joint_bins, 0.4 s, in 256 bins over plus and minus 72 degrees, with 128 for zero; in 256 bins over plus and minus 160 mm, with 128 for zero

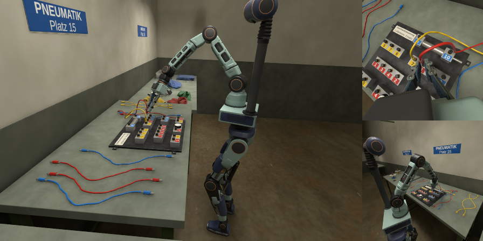R joints 4 33 25 109 37 22 -82, 544 274 1010, 23 52 -82, 90 -43 -2, 12. Torso joints 416. Base. Camera -123 1347 1445, 35 -86 -38, -92 -39 4

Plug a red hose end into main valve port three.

128 131 130 129 129 124 126 1 128 128 128 128
